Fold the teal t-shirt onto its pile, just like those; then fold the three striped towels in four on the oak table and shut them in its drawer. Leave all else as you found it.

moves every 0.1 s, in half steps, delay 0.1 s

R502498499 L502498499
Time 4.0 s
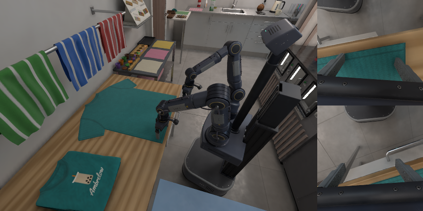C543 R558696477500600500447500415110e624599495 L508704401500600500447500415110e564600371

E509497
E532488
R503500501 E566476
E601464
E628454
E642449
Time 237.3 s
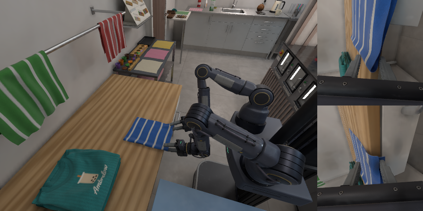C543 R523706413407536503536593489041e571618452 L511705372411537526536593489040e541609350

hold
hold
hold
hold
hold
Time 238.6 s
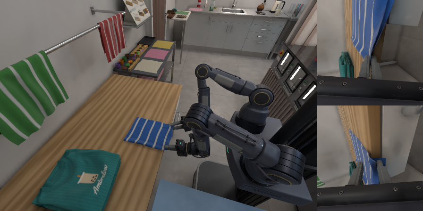C543 R523705413407536503536593489037e571618452 L511705372411537526536593489003e541609350

R502498500500500500540
R502500500500500500539
hold
hold
hold
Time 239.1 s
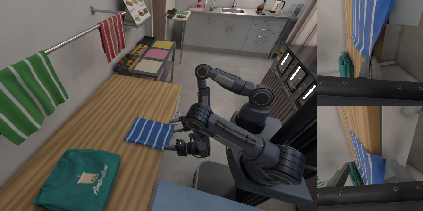C543 R523706413407537503536593489092e571618452 L511705372411537526536593489003e541609350

R503498497503500503500
R511498495504500507500
R519498494505500511500
R527498494503500514500
R529498493504500518500
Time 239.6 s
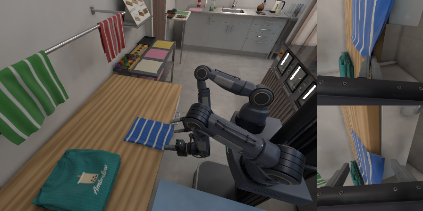C543 R525706412405532503532594491092e570621452 L511705372411537526536593489003e541609350

R531500491506500517500
R527500492506500517500
R523498493505500513500
R518498496504500509500
R509498496e503514505
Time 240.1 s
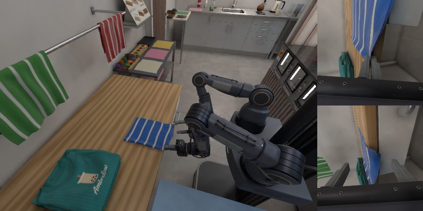C543 R532706411402519504519598494092e569632450 L511705372411537526536593489003e541609350

R503500497500500502500e503508505
hold
hold
hold
R490498502500500502500
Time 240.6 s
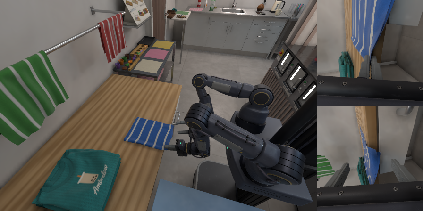C543 R533706410402517504517598495092e569634450 L511705372411537526536593489003e541609350

R477498507
R467498509501500504500
R465498510501500504500
R467498509
R473498508500500502500
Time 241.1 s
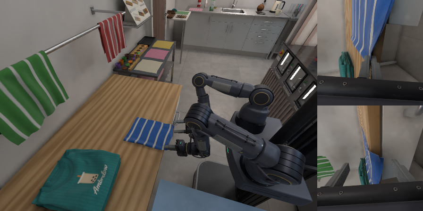C543 R526706412401514504514599496092e569632450 L511705372411537526536593489003e541609350

R486498503
hold
hold
hold
R502500500500500502460
R502500500500500502460
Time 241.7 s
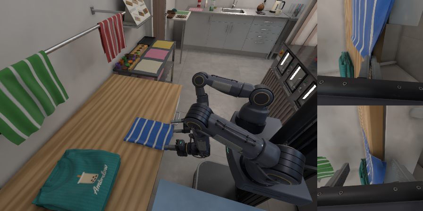C543 R523705413401514504514599496092e569631450 L511705372411537526536593489003e541609350

R502500500500500500460
hold
R502498498500500500460
R500498498502500500460
R500498498502500500460
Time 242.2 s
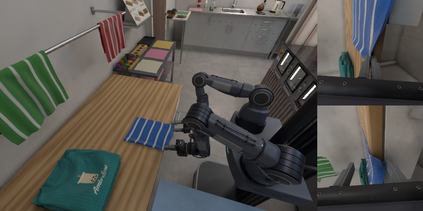C543 R523706413401513504513599496062e569631450 L511705372411537526536593489003e541609350

R502498500500500500460
R502498500500500500466
hold
hold
hold
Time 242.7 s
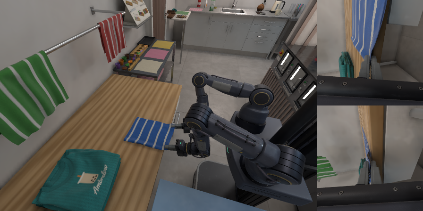C543 R523705413401514504514599496003e569631450 L511705372411537526536593489003e541609350

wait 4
R504498499
hold
R505500497
R505500497
R505498497
R504498499
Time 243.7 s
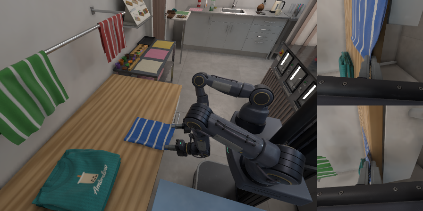C543 R524706413401514504514599496003e569631449 L511705372411537526536593489003e541609350

hold
hold
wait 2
R498488498 L498488500501500504500
R496478499500500498500 L494478501501500506500
R492470502 L492468500504500509500
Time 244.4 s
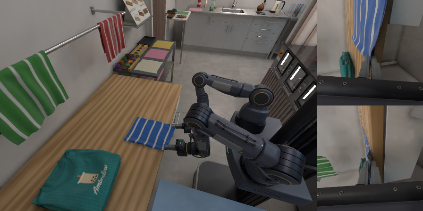C543 R524704413401514504514599496003e569631450 L511704372411536527534593490003e541609350

R490468502497500497500 L491464498505500511500e507484505
R488462501497500497500 L489460498505500513500e507482503
R487458499499500494500 L489454498503500514500
R488456494499500494500e512448508 L490452494503500514500
R490452494 L490448492505500515500
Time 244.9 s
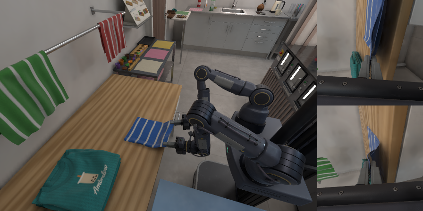C543 R521696413402518504518598495003e570620451 L508694372408526528525596492003e543604350

R492448492 L491446490505500513500
R493446487 L493444487504500509500
R493442485501500504500 L493442485501500506500
R492440483501500506500 L494442481501500506500
R492438481502500508500 L491440479502500508500
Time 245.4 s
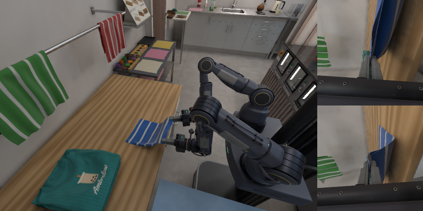C543 R518682410402517504517598495003e573607450 L506681369406518528517598495003e544595346

R493436479504500507500e510458491 L493440477504500507500
R493436477504500507500e510460491 L493440477502500508500
R493438477501500506500e511460487 L493440477502500508500
R493440477501500506500e511462485 L493442477
R494440475502500508500e511464485 L494444473503498505500
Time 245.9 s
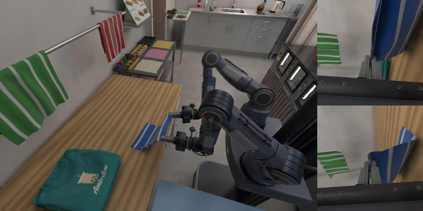C543 R516667405401512504512599496003e575596447 L504666364405512529511599496003e548583338

R498440472e511464483 L498442472504498507500
R500444471503500505500e510466481 L501446469
R503444467501500506500e508468480 L503446467501500506500
R507450466501500506500e508474480 L505452466501500506500
R509452467501500506500e508474480 L507454468501500506500
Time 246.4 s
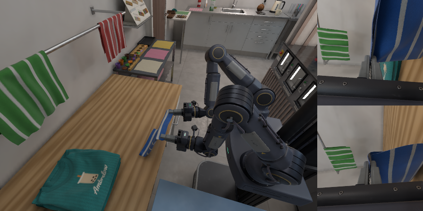C543 R516652398400507504507600498003e578587443 L503652356404507529507600498003e554572329

R509456469e508476480 L509456469501500506500
R512458471501500506500e506478480 L512460471
R512464473e504482483 L513466475501500504500
R515472476e503486485 L515470476
R517474478e505486487 L517474478
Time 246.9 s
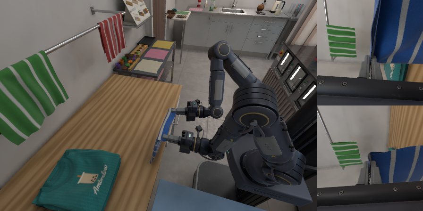C543 R518642390400504504504600499003e580581438 L506642349404504529503600499003e561564320

R518478480e504488489 L516480482
R515484484e504492489 L515484484
R510490490e501496494 L510490490
R505496497
hold
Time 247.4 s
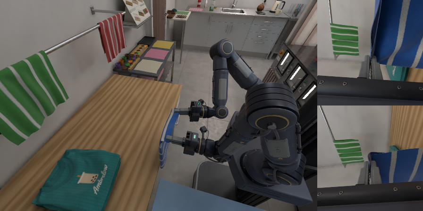C543 R521639386400504504503600499003e581578435 L509639345404503529503600499003e566560315

L502498502
hold
hold
hold
hold
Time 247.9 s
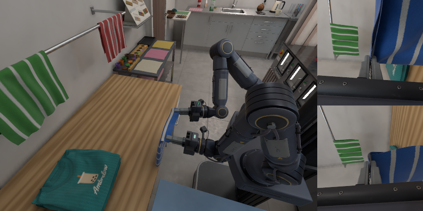C543 R521639386400504504503600499003e581578435 L509639345404503529503600499003e566560315

hold
hold
hold
hold
hold
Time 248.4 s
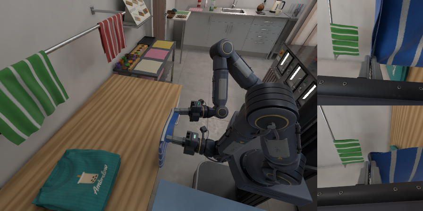C543 R521639386400504504503600499003e581578435 L509639345404503529503600499003e566560315

hold
hold
hold
hold
hold
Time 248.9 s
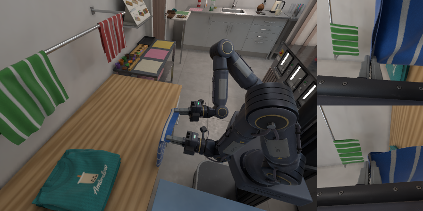C543 R521639386400504504503600499003e581578435 L509639345404503529503600499003e566560315

hold
hold
hold
hold
hold
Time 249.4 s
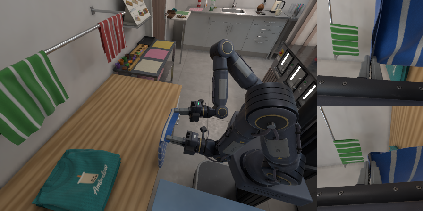C543 R521639386400504504503600499003e581578435 L509639345404503529503600499003e566560315

hold
hold
hold
R508508498 L508506498
R514516497 L513516495
R515524495 L513524495
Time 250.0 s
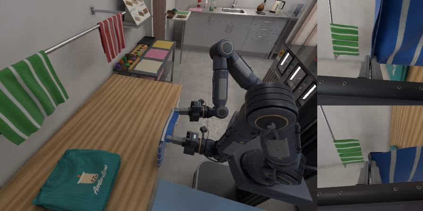C543 R522639386400503504503600499003e581578435 L509639345404503529503600499003e566560315

R511528495 L510528498
R506534499 L506532499
R498534502 L498534500e462538531
R491528504 L491530504e471530527
R483520506 L483520508500500500500e483520516
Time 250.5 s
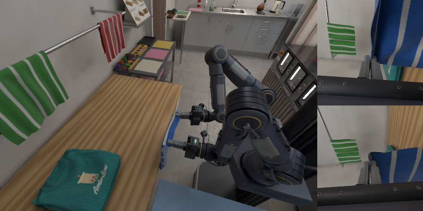C543 R523647386400503504503600499003e575585433 L511647345404504529503600499003e557568321

R472510511 L472510511e493506504
R460506513500500498500 L460504513500500498500e502498498
R453504517 L455504516499500496500e503496497
R455506518499500496500 L455506516e500498500
R456512516499500496500 L455512516499500496500
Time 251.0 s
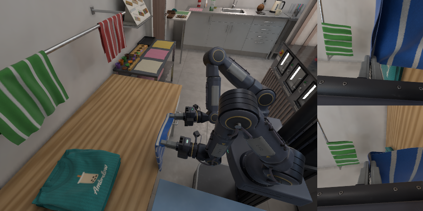C543 R515650388400504504504600498003e574587434 L502651347404505529505600499003e555570322

R456518516499500496500e497514513 L456518514
R456522514499500496500e492520512 L456522514499500496500
R460524515499500496500e492520510 L460524515499500496500
R462528513499500496500e491520506 L462526513499500494500
R464530512499500494500e491522506 L464530512497500495500
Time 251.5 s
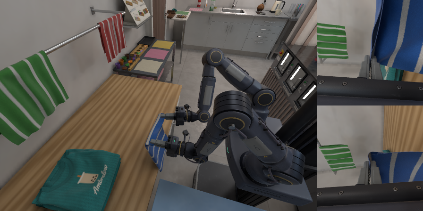C543 R504655392400508504508600498003e574590437 L491655351404508529507600498003e552573324

R466536512499500494500 L466534512497500495500
R466536514499500494500 L468538511499500494500
R468540511497500495500 L468540511499500494500
R470538511496500493500 L470540511499500494500
R472540511498500492500 L470538511496500493500
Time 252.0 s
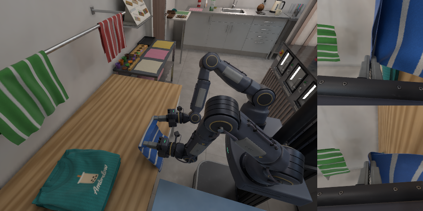C543 R493664395401513505513599496003e571596438 L481665354405513528513599496003e547580326

R472536511499500494500 L472536511498500492500
R472534511499500494500 L472534511499500494500
R472534511496500493500e491530504 L473534508499500494500
R474534510496500493500 L473534508496500493500
R477532509499500494500 L476532510496500493500
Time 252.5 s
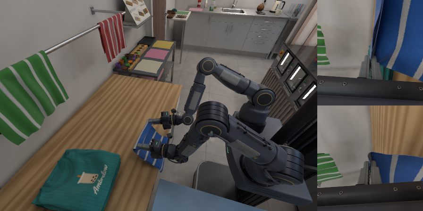C543 R485674397402519504519598494003e568603438 L472674356406519528518598495003e543587328

R477530507499500494500 L477530509499500494500e491524512
R479526507499500494500 L481528506499500494500e491524512
R481524506499500494500 L481524506
R483522508499500496500 L481522506497500497500
R485522505497500497500 L485520505499500496500
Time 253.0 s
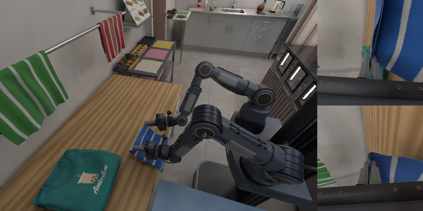C543 R478682399403524504524597493003e566608437 L466682358407524528524597493003e540593331

R487518505497500497500 L489518505499500494500
R493510504 L495510503
hold
L502498500
hold
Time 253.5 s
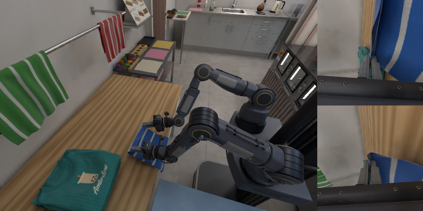C543 R475686400404526504526596492003e565611437 L463686359408527528526596492003e539596331

L500498500
R496498501 L494498501
R489500505 L489500505
R481500506 L483500506
R479500507 L479500507
R481498506 L481500506
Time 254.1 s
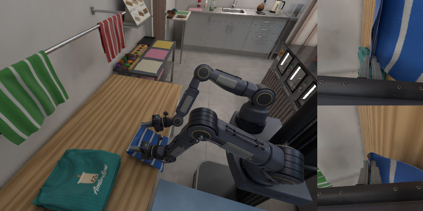C543 R474687401404526504526596492003e565612436 L461686360408527528526596492003e538597331

R485500505e498512502 L485500505
hold
L498498500
hold
hold
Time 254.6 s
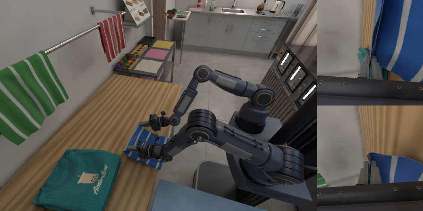C543 R469687402404526504526596492003e564613436 L457687361408527528526596492003e538598331

hold
R510496498500500498500 L511494495
R519492494 L519492492500500498500
R526490488499500496500 L526490490499500496500
R530492487 L530492489
R534492486499500496500 L534492486497500497500e508484500
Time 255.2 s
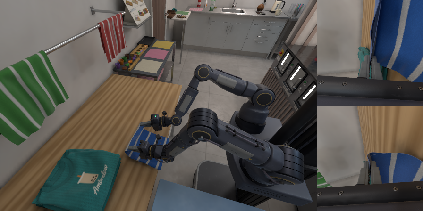C543 R472686401404527503527596492003e565611436 L459686360408528528527596492003e538596330

R537494483499500496500 L535494484497500495500e510480500
R539494483499500494500 L539496483499500494500e510480498
R541498482499500494500 L541498482499500494500
R543500482497500495500 L543500482499500494500
R545504482497500495500e502494502 L545502482497500495500
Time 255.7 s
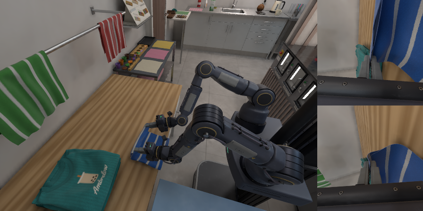C543 R482685397405532503532594491003e566606436 L469685356410533527532594491003e541590329

R547510479498500492500e503496503 L547510479496500493500
R545518482498500490500 L545516480498500492500
R545522480496500491500 L545522480498500492500
R545524480496500493500 L543524482498500492500
R545528480498500492500 L543528482496500491500
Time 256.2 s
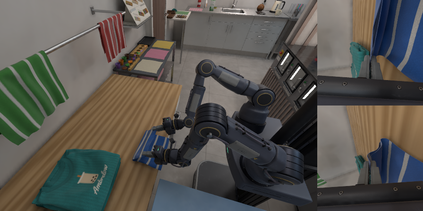C543 R493688393408538502538592489003e567605436 L481688352412539527537592489003e542588327

R543528482498500492500 L541528482496500493500
R540528485498500492500e494518499 L541526482496500493500
R538526485499500494500 L540526485498500492500
R534526486497500495500 L534524486499500494500
R532526487497500495500 L532526487499500494500e494520508
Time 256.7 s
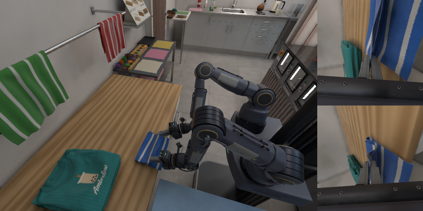C543 R503695389410544502543589487003e565608435 L490695348415545526543589487003e540590327

R528524489499500494500 L528522489
R527522492499500496500 L527520492499500496500
R521518493499500496500 L523518491497500497500
R517516494 L517514494497500497500
R511508495500500498500 L512508497
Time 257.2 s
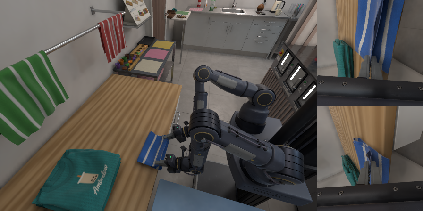C543 R510702386412548501547587486003e564612433 L498701345417549525547587486003e538595328

L506504499
hold
hold
hold
R502496500501500504513 L506494499503500503513
R504492499502500508500 L508490498504500507500
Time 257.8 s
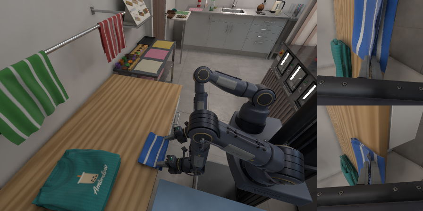C543 R511703386413548501548587486003e563613433 L499703345417550525548587485003e538596328

L508492498
R504496499
hold
R504498499 L502498500
R510496498500500502500 L509496496500500502500
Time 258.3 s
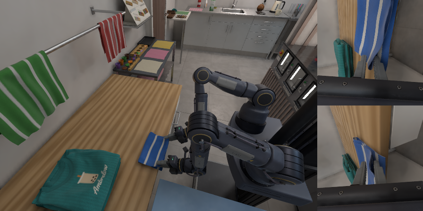C543 R512702385411545501545588487016e563613432 L500702344416547526545588487016e537597328

R520494496501500504500 L519494494501500504500
R529492491501500504500e498508498 L527494492501500504500
R532490489503500505500e496512493 L531492491501500506500
R534490488503500505500e495512489 L533492491501500506500
R534490488501500506500e495512487 L534492488501500506500
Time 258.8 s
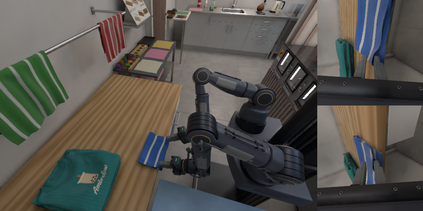C543 R517701384410543502542590487016e563615432 L504700343414544526543590487016e537598328

R529490491501500506500e495510489 L529490491503500505500
R523492493 L523494493
R516496496500500502500 L514496497501500504500
hold
hold
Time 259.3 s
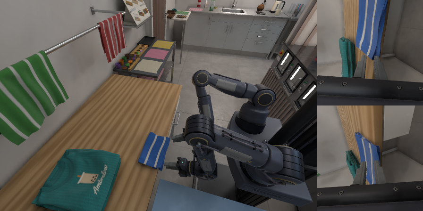C543 R523699382408540502539591488016e562616429 L510699341413541526539591488016e536601328

R500498500
hold
hold
R500486500501500504540 L502486500500500502540
R500474500504500507540 L500472498503500505540
R498462500505500511540 L496460499504500509540e508480500
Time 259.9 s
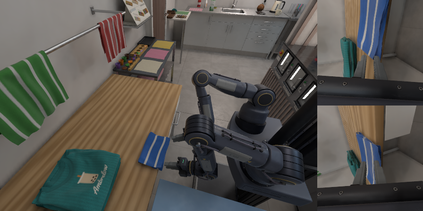C543 R523697382408538502538592489016e562616429 L510697341412539526538592489016e536601328

R497458503505500511540 L494458499505500513540
R493454504503500514535 L492452500504500516533
R491454504503500514500e505480505 L489452498504500516500
R489448505506500517500e505480503 L485450499506500517500
R485448507506502519500e504482499 L479450499506500519500
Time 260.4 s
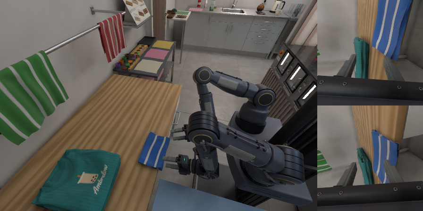C543 R521687383404528503528596492059e562610428 L508686341408528528527596492060e537596327

R479446509507502521500e505480493 L473448500506500519500
R472444512509502523500e505478497 L466448502509500521500
R467442516509502523500e506478501 L458448503509500523500
R463442519510502524500 L449450503509500523500
R457442520508502525500 L444448505508500525500
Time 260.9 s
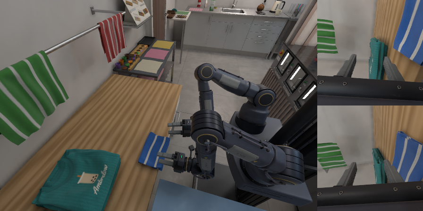C543 R514673385401509506509600498059e564605428 L499674341405509529509600498060e539592324

R455442520508502525500 L440448505510500524500
R453442521510502524500 L438448506510500524500
R455442520510502526500 L437448504510500524500e500500498
R455440518510502526500 L437444504508500527500
R458442516510502526500e502494500 L442446505510500524500
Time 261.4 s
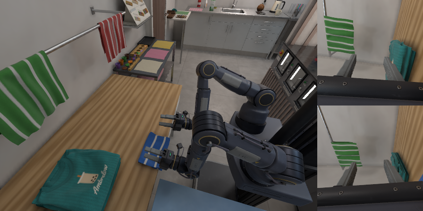C543 R501658390401486507486599506059e565600427 L482661341405486529487599506060e539590322

R460442513512502526500e500498498 L446444504512498524500
R459444511512502526500 L445444502514498524500
R461446509512502524500 L449444503514500524500
R461446507512504524500 L451444501514502524500
R463448506511504522500 L453446500514500524500
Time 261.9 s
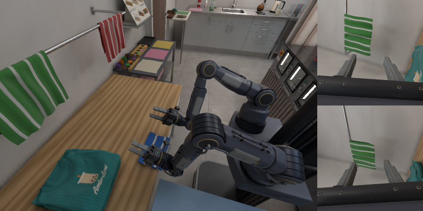C543 R490644393407463507465592515059e565599425 L467646342411463526466593515060e538592321

R462450505511502522500 L455448500513500522500
R464452504511502522500 L455450502513500522500
R466456502511502520500 L459450501511500522500
R467458501511502520500 L461454501511500520500
R467462501510502518500 L463456500510500518500e491524506
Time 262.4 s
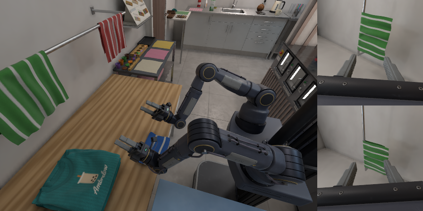C543 R480632393416446505448582524059e564600421 L455634342420444521448582524060e536596319

R469464501508502519500 L466458502510500518500e494522508
R473466500508502517500 L470462503510500516500
R477470499507502515500 L471464500509500514500
R479472499507502513500 L475468499507500513500
R481478498507502511500 L480474501507500511500
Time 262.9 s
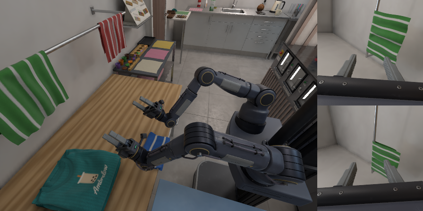C543 R472624393425434502438572530059e562604418 L447625341429432516438572531060e534602320

R485480499504502509500 L484476500506500509500
R494488499 L492486500
R500494500500500502500 L498492500500500502500
hold
hold
